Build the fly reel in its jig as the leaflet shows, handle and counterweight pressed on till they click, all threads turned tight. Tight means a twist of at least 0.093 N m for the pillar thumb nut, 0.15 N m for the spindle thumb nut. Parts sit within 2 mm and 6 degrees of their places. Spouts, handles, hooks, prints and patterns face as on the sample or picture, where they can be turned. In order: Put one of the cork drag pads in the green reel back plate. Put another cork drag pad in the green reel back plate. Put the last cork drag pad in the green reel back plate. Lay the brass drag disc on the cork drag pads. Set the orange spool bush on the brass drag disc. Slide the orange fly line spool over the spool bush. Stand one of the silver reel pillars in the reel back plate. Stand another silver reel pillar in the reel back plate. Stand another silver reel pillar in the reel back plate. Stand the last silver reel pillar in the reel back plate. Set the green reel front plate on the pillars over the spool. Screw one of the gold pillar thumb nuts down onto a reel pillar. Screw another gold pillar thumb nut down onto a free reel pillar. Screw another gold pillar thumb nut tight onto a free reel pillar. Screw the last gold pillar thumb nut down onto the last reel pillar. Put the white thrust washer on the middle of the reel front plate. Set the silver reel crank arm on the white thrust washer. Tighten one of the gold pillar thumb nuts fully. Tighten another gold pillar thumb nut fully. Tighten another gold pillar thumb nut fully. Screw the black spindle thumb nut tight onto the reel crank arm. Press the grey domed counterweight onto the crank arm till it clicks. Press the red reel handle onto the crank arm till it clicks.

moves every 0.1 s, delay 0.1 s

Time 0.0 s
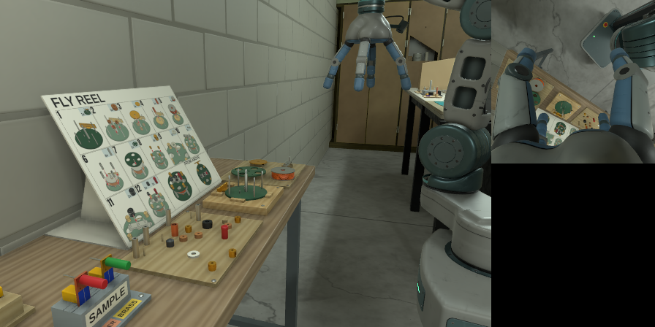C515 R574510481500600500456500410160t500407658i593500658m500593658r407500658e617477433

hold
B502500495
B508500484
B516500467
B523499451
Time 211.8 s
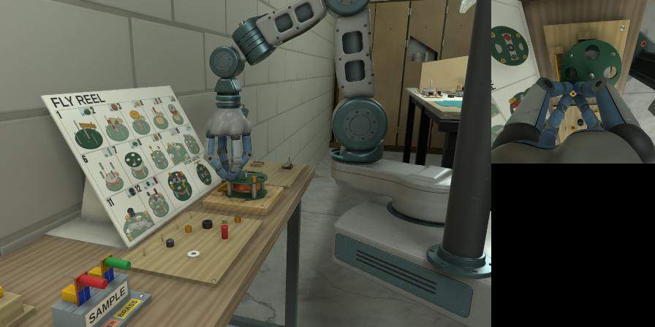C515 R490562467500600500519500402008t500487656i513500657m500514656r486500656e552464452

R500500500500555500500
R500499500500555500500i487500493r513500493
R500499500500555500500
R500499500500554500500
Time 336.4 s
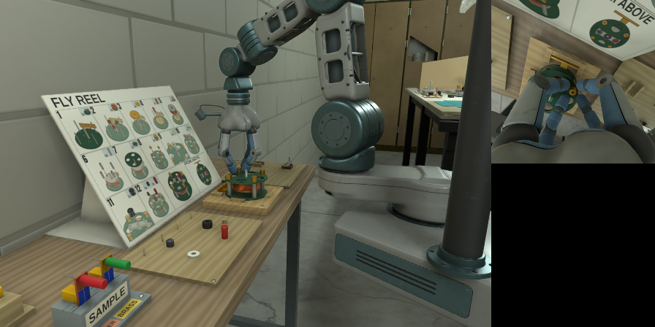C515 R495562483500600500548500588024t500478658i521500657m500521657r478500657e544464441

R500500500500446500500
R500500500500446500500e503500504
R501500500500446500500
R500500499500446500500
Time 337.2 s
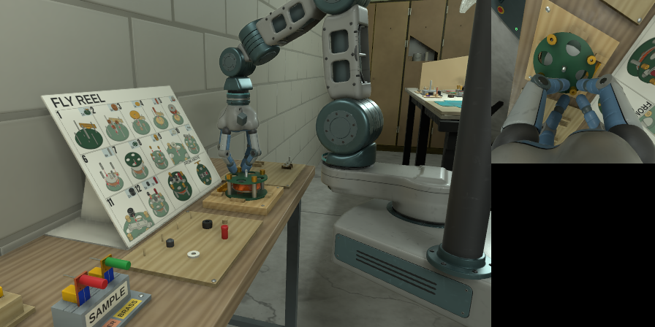C515 R495562483500600500411500547024t500478658i521500657m500521657r478500657e549464447

R500500500500446500500
R500500500500445499500
R500500500500445499500
R500500500500446500500
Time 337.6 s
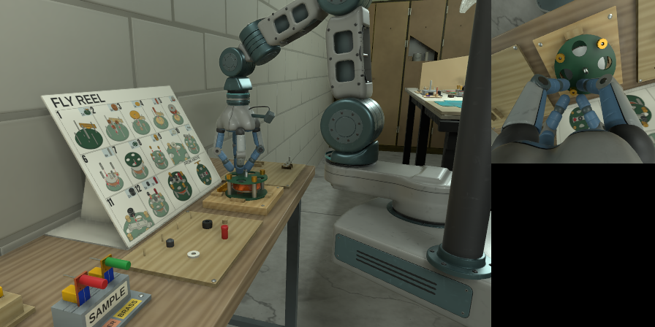C515 R495562483500600500405500469024t500478658i521500657m500521657r478500657e551464451

R501500500500446500500
R501500500500446500500
R500500500499446500500
R500500500499446500500
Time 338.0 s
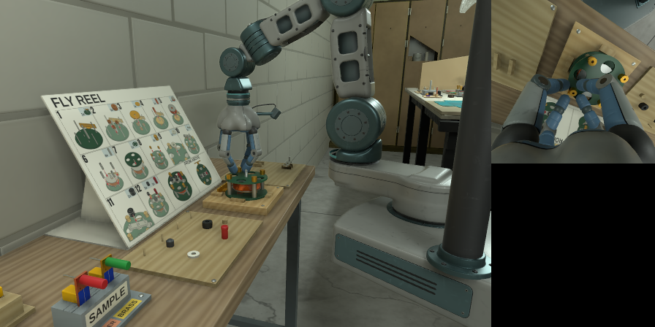C515 R496562483500600500456500410024t500478658i521500657m500521657r478500657e553464454

R500500500500446500500
R500500500500446500500
R500500500500446500500
R500500500500447501500
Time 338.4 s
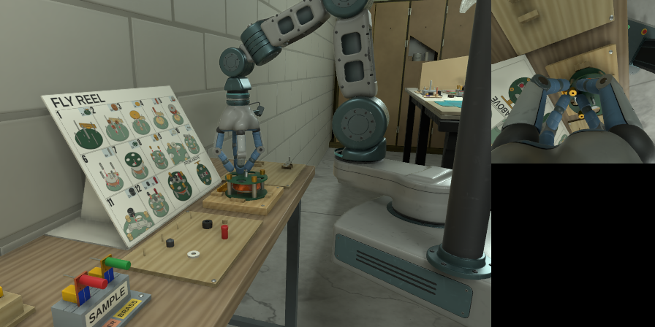C515 R496562483501600500533500406024t500478658i521500657m500521657r478500657e555464458

R500500500500454501500
R500500500500463500500
R500500500500479500500
R500500500500492500500
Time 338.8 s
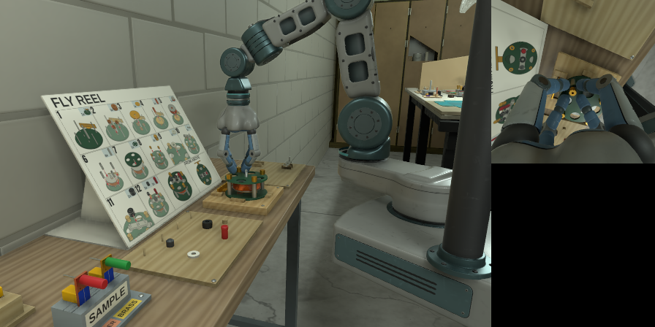C515 R495562483500600500576500435024t500478658i521500657m500521657r478500657e556465460

hold
hold
Rt500506500i496500500m500496500r505500500
hold
Rt500506500i495500500m500496500r505500500
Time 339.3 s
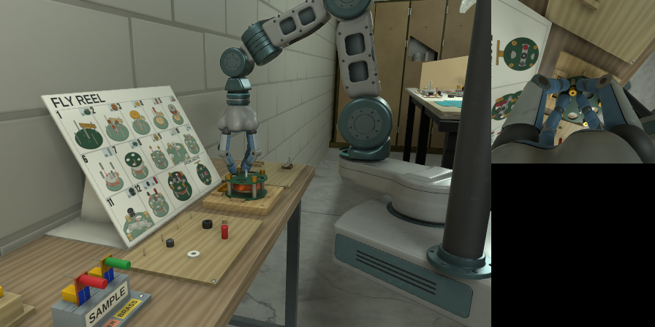C515 R496562483500600500577500436020t500481658i520500657m500520657r480500657e556465460

Rt500506500i495500500m500495500r505500500
Rt500506500i495500500r505500500
Rt500500499i495500500m500495500r505500500
Ri498500500m500501500r500500499
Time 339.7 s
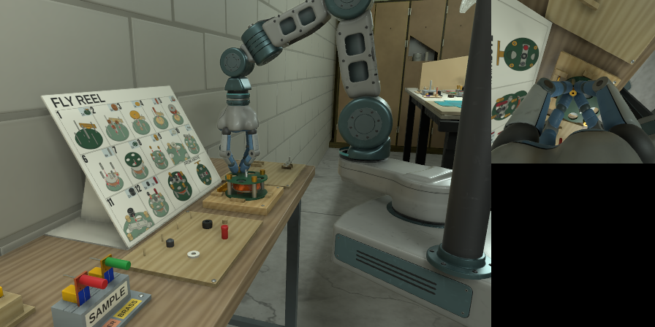C515 R495562483500600500577500436010t500486659i515500658m500516658r485500658e556465460

Rt500507497i495500497m500494497r506500497
Rt500511496i490500494m500489494r511500494
hold
R501499500500502500500
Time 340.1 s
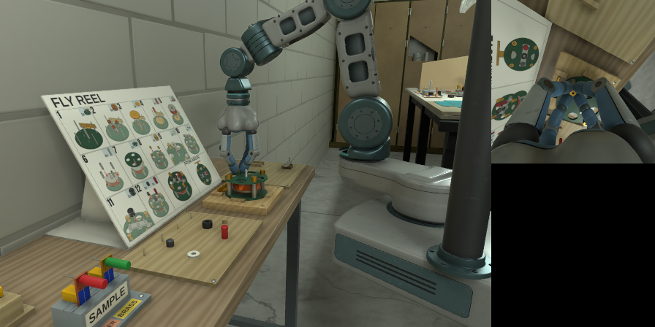C515 R495562483500600500577500436008t500487658i513500657m500514657r486500657e556465460

R501499500500513500500
R500500500500525500500i490500495m500489494r511500494
R500500500500539500500t500510495i489500494m500488493r513500493
R500499500500549500500t500511494i487500493m500486492r514500492
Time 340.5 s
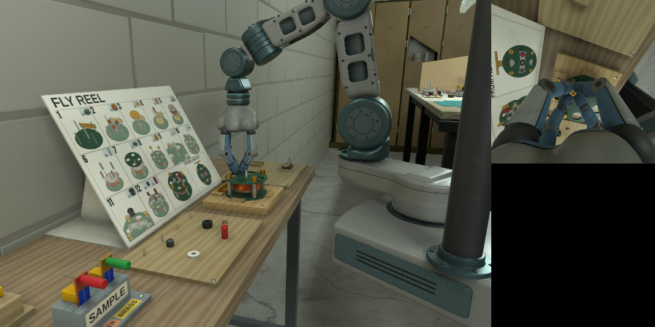C515 R495562483500600500559500419008t500487658i513500657m500514657r486500657e555464459

R500499500500554500500r515500492e495499490
R500499500500555500500
R500499499500555500500m500485492
R500499500500555500500
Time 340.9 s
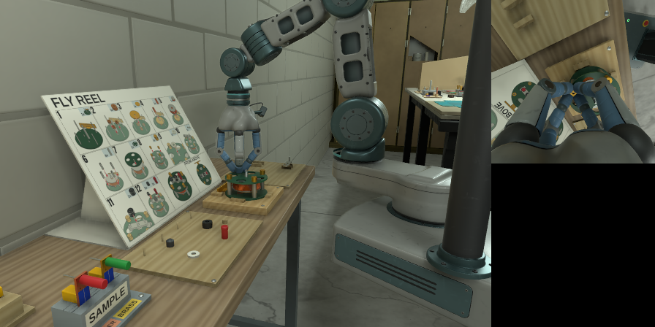C515 R495562483500600500484500401007t500488658i513500657m500514657r486500657e554464455

R500499500500555500500
R500499500500555500500
R500499500500554500500
R500499500500554500500
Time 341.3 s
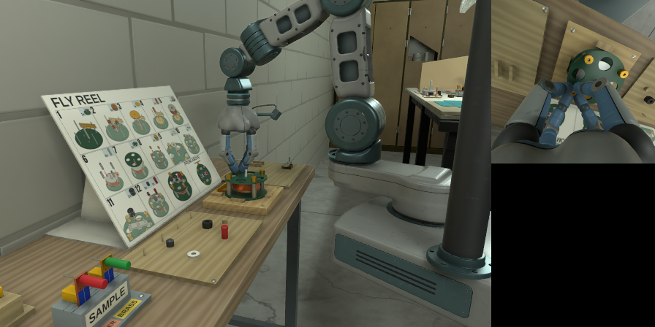C515 R496562483500600500418500443007t500488657i513500657m500514657r486500657e552464452

R500499500500555500500
R500499500500555500500
R500499500500555500500
R500499500500555500500
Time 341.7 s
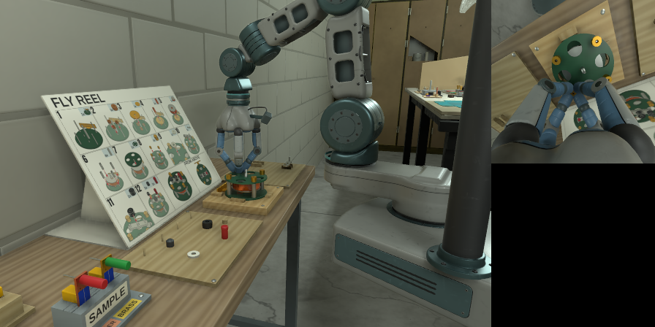C515 R495562483500600500402500519007t500488657i513500657m500514657r486500657e549464448

R500499500500555500500
R500499501500555500500
R501499501500555500500
R501499501500555500500
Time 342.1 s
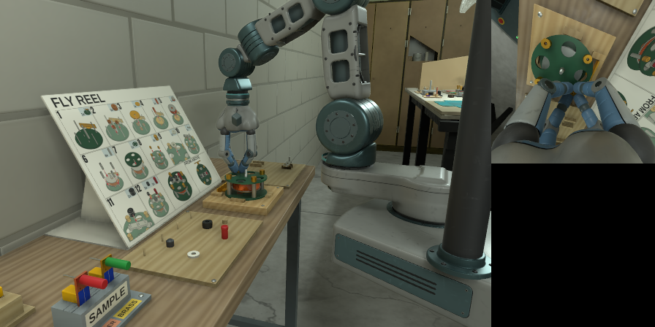C515 R495562483500600500446500584007t500488657i513500657m500514657r486500657e547464445

R501499500500555500500
R500499500501555500500t500510495i486500492
R500499500501554500500
R501500500501554500500
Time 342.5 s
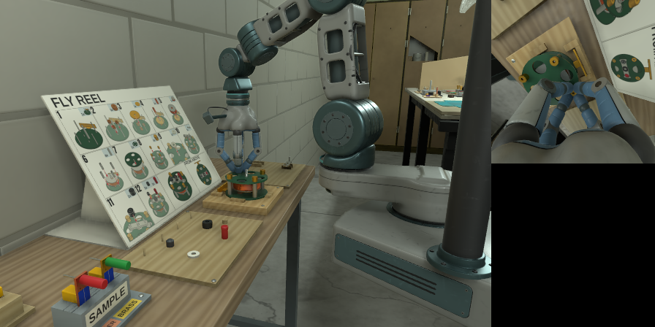C515 R495562483500600500523500597007t500488657i513500657m500514657r486500657e544464441

R501500500500555500500
R501499500500555500500
R501499500500555500500
R501499500501555500500
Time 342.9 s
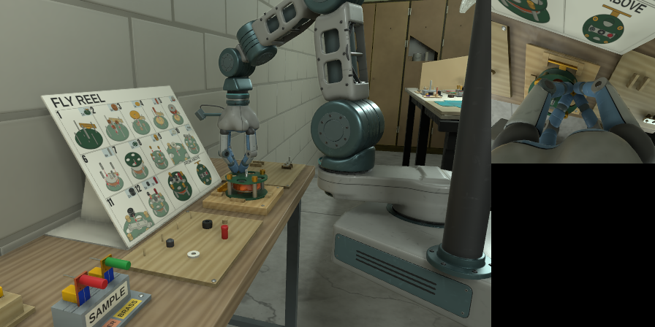C515 R495562483500600499586500551007t500488658i513500657m500514657r486500657e542464439

R501499500500555500500
R501500500500554500500
R501500500500547499500
R501499499500537499500
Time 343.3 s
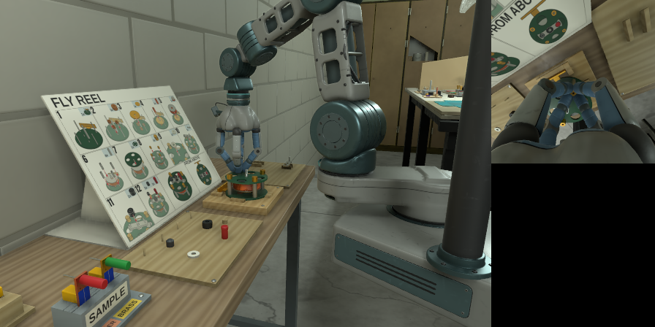C515 R495562483499600500597501475007t500488657i513500657m500514657r486500657e541465437

R501499499500522499500
hold
hold
hold
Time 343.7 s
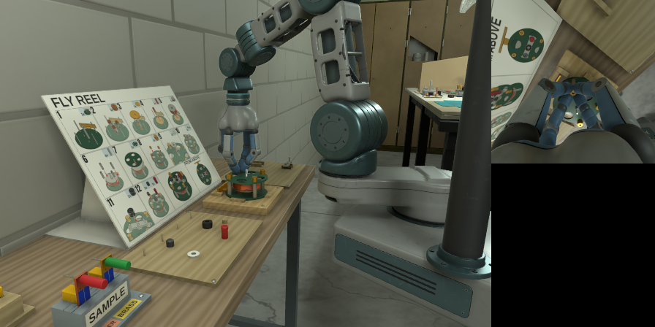C515 R495562483500600500587500450007t500487658i513500657m500514657r486500657e540465436

R501499500500496500500t500505497i493500496m500492496r507500496
R501499500500491500500t500499500i499500500m500501500r499500500
R501499500500482500500t500498500i502500500m500502500r498500500
R500499500500473500500t500496500i504500500m500504500r496500500
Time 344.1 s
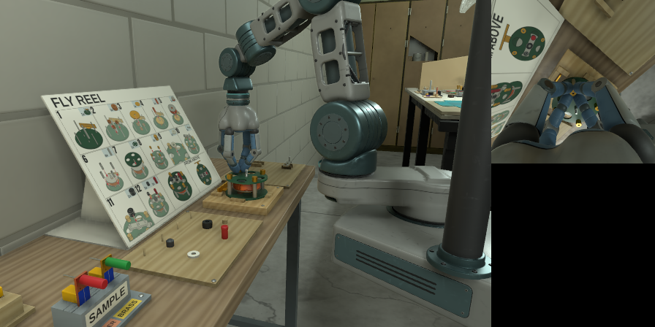C515 R496562483500600500591500458010t500486658i514500657m500515657r485500657e541465437

R500499500500461500500t500492499i508500500m500507500r493500500
R500499500500451500500t500492499m500505500
R500500500500447500500t500496499i504500500r496500500
R500500500500446500500t500499500r499500500
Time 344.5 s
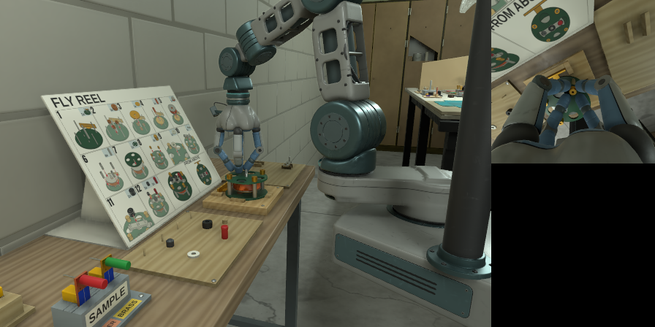C515 R496562483500600500598500517024t500478657i521500657m500521657r479500657e542464438

R500500500500446500500
R500500500499446500500
R500500500499445500500
R500500500500445500500t500501500
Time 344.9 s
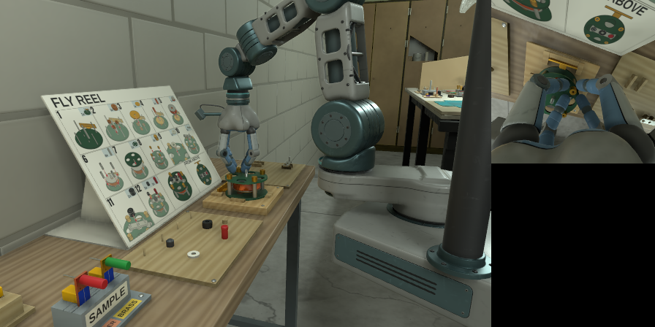C515 R495562483500600500557500582024t500478657i521500657m500521657r478500657e544464441

R500500500500446500500e504499504
R500500500500446500500
R500500500499446500500
R501500501499446500500
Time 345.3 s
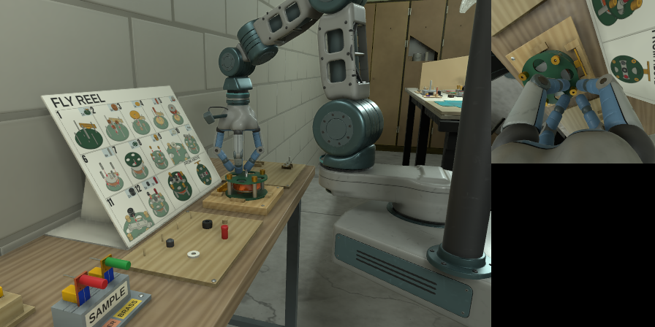C515 R495562483500600500480500598023t500479657i521500657m500521657r478500657e546464443

R501500501500446500500
R500500500500446500500
R500500500500446500500
R500500500500446500500
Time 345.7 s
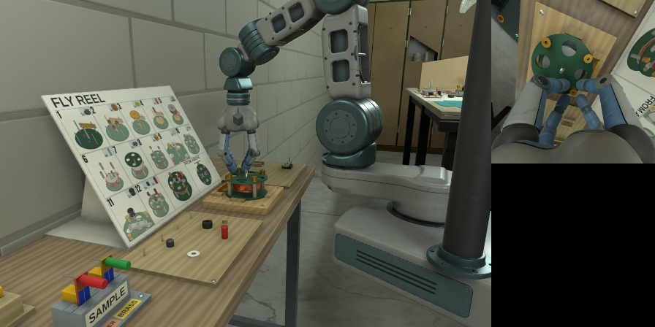C515 R496562483500600500416500555023t500479657i521500657m500521657r478500657e549464447

R500500500500446500500
R500500500500446500500
R500500500500446500500
R500500500500446500500
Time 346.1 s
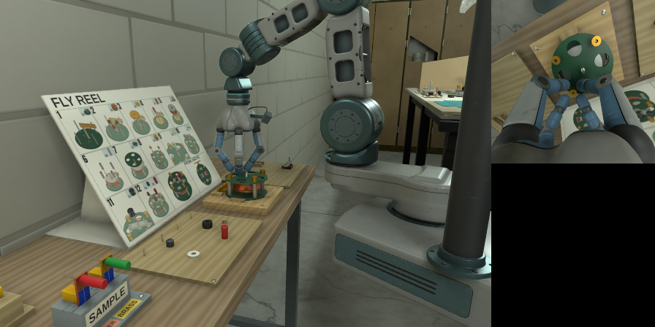C515 R496562483500600500402500478023t500479657i521500657m500521657r478500657e551464451

R500500500500446500500
R500500500500446500500
R501500500500446500500
R501500500500446500500
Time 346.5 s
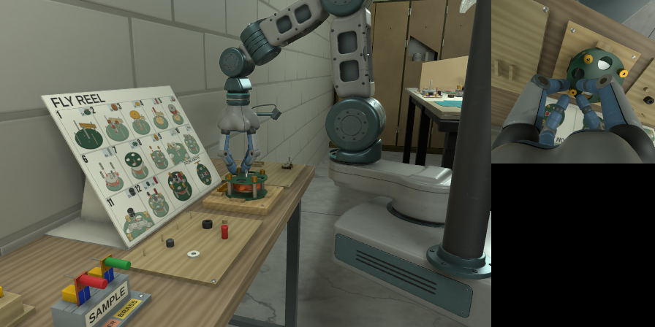C515 R495562483500600500447500415023t500479657i521500657m500521657r478500657e553464455

R500500500500446500500
R500500501500446500500
R500499500500446500500
R500499500500447500500
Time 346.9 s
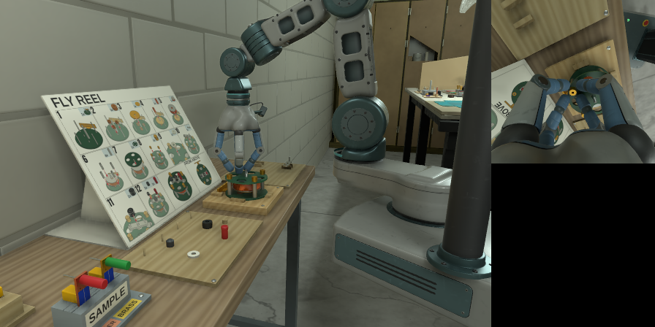C515 R496562483500600500523500403023t500479657i521500657m500521657r478500657e555464458

R500500500500454500500
R500501500500463500500
R500500500500479500500
R500500500500492500500
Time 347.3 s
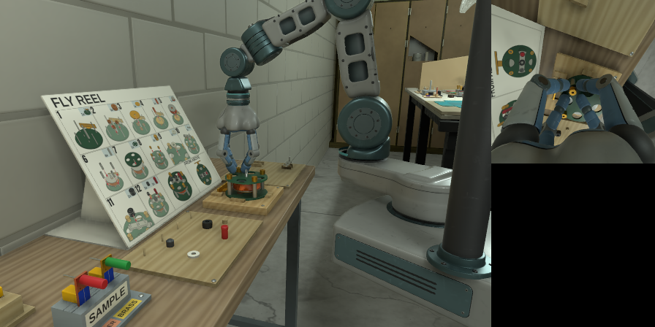C515 R496562483500600500575500434023t500479657i521500657m500521657r478500657e556464460

hold
hold
Rt500504500i496500500m500496500r505500500
hold
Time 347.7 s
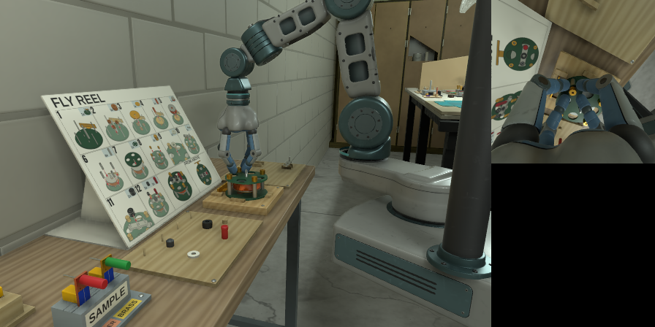C515 R496562483500600500577500437022t500479657i521500657m500520657r479500657e556464460

Rt500505500r505500500
Rt500505500i496500500m500496500r505500500
Rt500505500i496500500m500496500r505500500
Rt500499500i496500500r505500500
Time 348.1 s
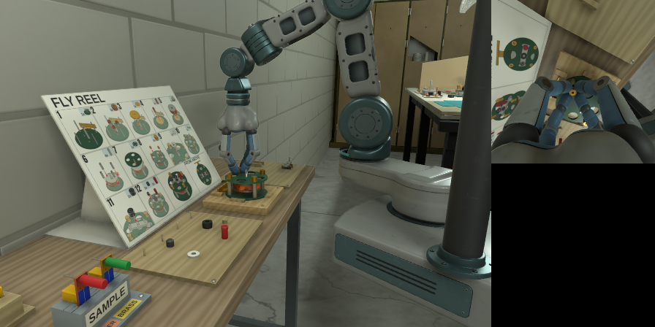C515 R495562483500600500577500436012t500485658i516500657m500516657r485500658e556464460

Rt500499500i496500501r500500499
Rt500504498i497500498m500497498r505500497
Rt500509496i491500494m500491495r510500494
R500500500t500511495i488500492m500488493r515500492
R500499500500502500500t500507497i490500495m500490495r512500495
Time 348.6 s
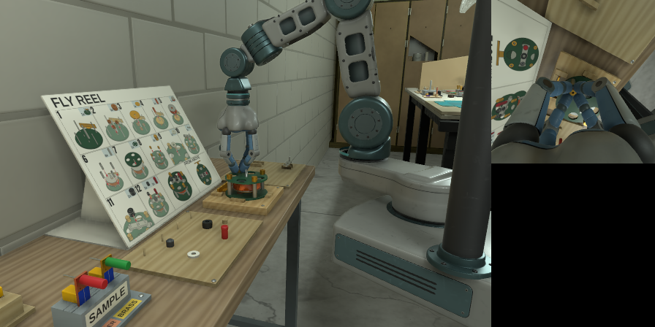C515 R495562483500600500577500436009t500486657i514500656m500514657r486500657e556465460

R500499500500513500500t500507497i491500496r511500495
R500499500500525500500
R500499500500539500500i490500495r512500494e497499492
R501500500500549500500t500509496i489500494m500488494r513500493
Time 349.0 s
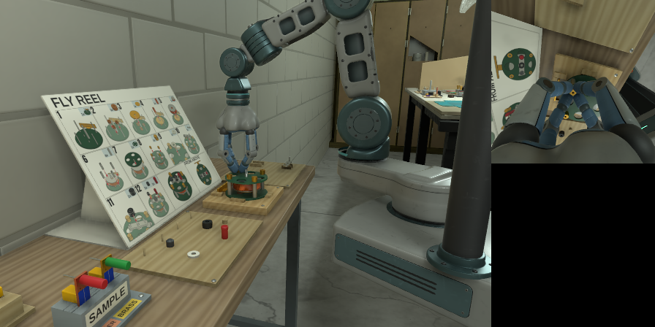C515 R495562483500600500551500414009t500486657i514500657m500514657r486500657e555464459

R500500500500554500500t500510495i487500493m500487493r515500492
R500499500500555500500m500486493
R500499500500555500500
R500499500500555500500
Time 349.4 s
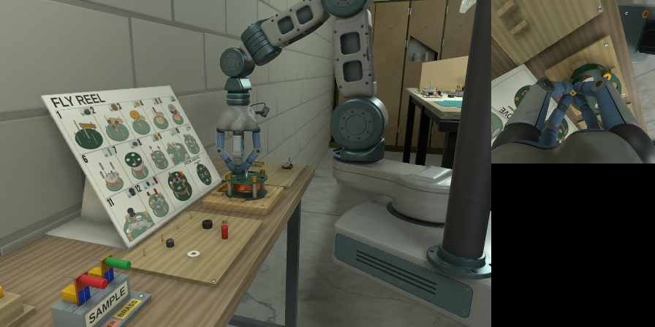C515 R495562483500600500474500403008t500486657i514500657m500514657r486500657e554464455

R501499500500555500500i487501493
R500499500500555500500
R500499500500554500500
R500499500500554500500
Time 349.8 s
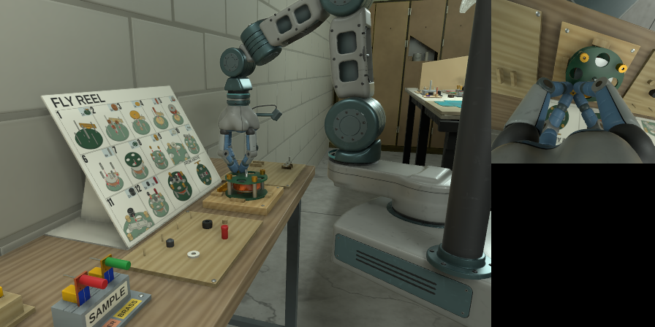C515 R495562483500600500413500451008t500486657i514500657m500514657r486500657e552464452

R500499500500555500500i487501493r515501491
R500499500500555500500
R500499500500555500500
R500499500500555500500i487501493m501486492r515501492
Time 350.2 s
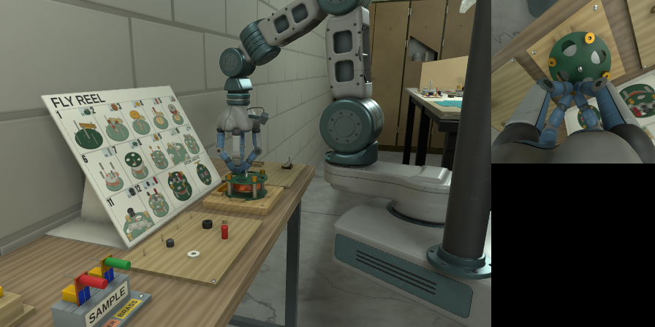C515 R495562483500600500404500529008t500486657i514500657m500514657r486500657e550464448

R500499500500555500500i487501493m501486492r515501492
R500499500500555500500i487501493m501486492r515501492
R501499500500554500500i488501493m501486492r515501492
R501499500500554500500i488501494r515501492
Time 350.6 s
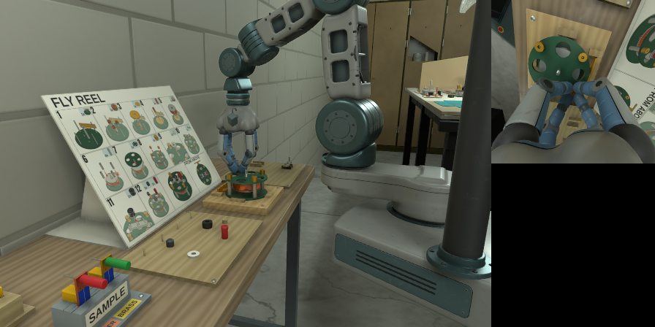C515 R495562483500600500454500589008t500486657i514500657m500514657r486500657e547464445

R500499500500555500500i488502494r515502492
R500499500500555500500i488502494m501486493r515502492
R500499500500555500500i488502494m501486493r515502492
R500499500500555500500i488502494m501486493r515502492
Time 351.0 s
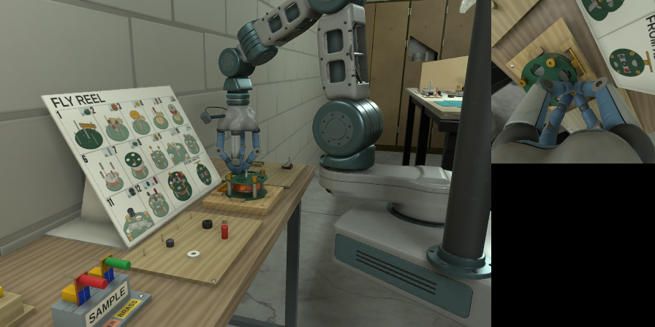C515 R495562483500600500533500595008t500486657i514500657m500514657r486500657e545464442

R500499500500555500500i488502494m501486492r515502492
R500499500501555500500i488502494m501486492r515502492
R501499500501554500500i488502494m501486492r515502492
R500499500500554500500i488502494m501486492r515502492
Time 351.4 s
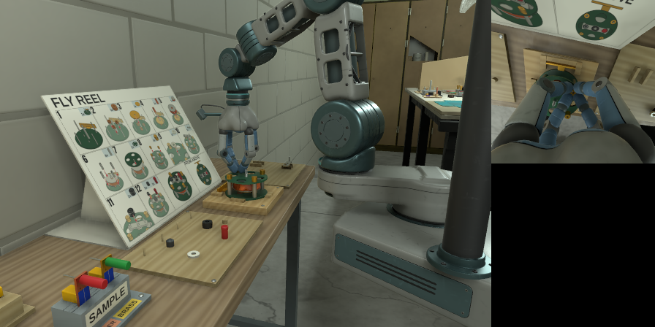C515 R495562483500600500591500542008t500486657i514500657m500513657r487500657e542464439

R500499500500555500500i488502494m501486492r515502492
R500499501500554500500i488502494m501486492r515502492
R501499500501547500500i489502494m501487493r515502492
R501499500501538500500i488502494m501487492r514502492
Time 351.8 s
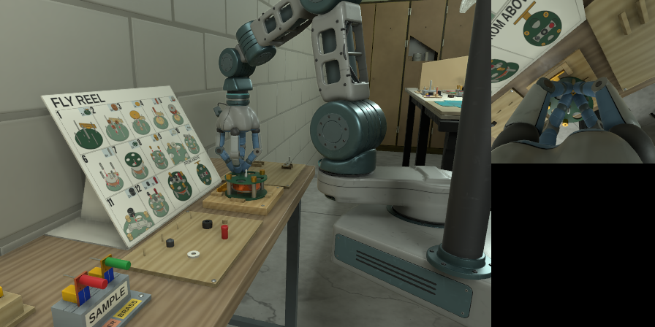C515 R495562483500600500595500469008t500487657i514500657m500513656r487500657e541465437

R501499501500523500500i488502494m502487492r514502492
Ri488502494m502487492r514502492
Ri489502494m502487493r514502492
R500499500i489502494m502487493r514502492
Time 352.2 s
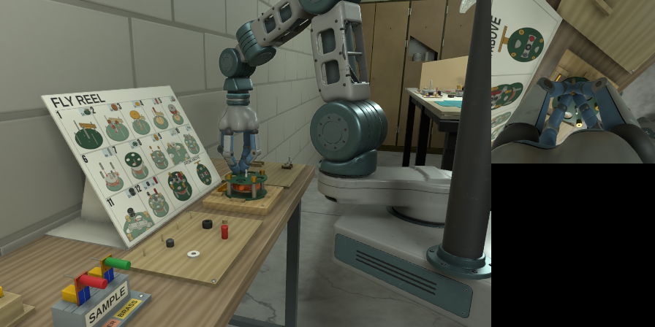C515 R495562483500600500587500450007t500487657i514500657m500513656r487500657e540465436

Rt500508496i491502496m501490495r511502494
R500499500500497500500t500503498i497501498m500496498r504501498
R500498501500492500500t500499500i501500500m500501500r499500500
R501498501500485500500t500497500i503500500m500503500r497500500
R501499500500477500500t500495500i505500500m500505500r495500500
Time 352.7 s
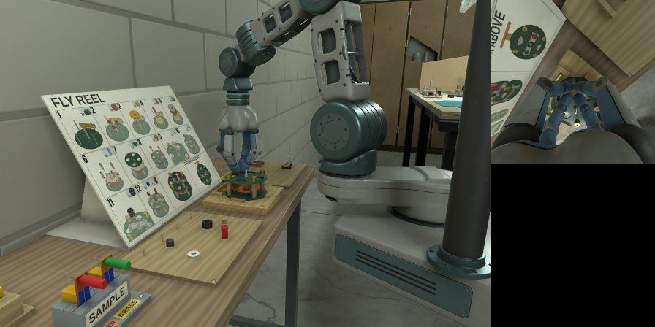C515 R495562483500600500592500461011t500485657i515500657m500515657r484500658e541465437

R500500500500466500500t500493500i506500500m500507500r494500499
R500500500500458500500m500505501
R500500500500454500500t500497500r497500500
R500500500500453500500
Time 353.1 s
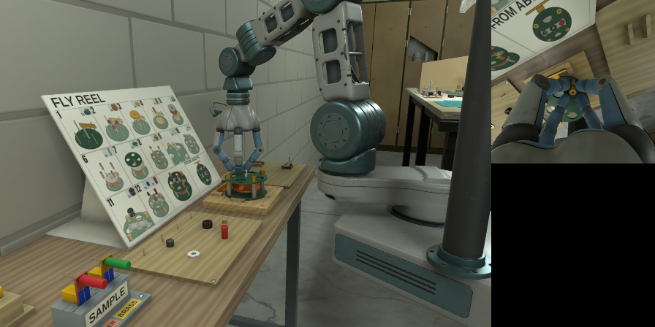C515 R496562483500600500599500517024t500478657i521500657m500521657r479500657e542464438

R500500500500453500500
R500500500500454500500
R500500500500460500500
R500501500499468500500e501500501
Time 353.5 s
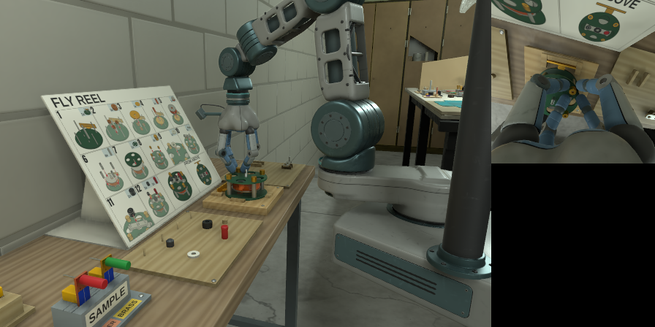C515 R495562483500600501568499573024t500478657i521500657m500521657r479500657e544464440

R501501500499481500500
hold
R500499500
hold
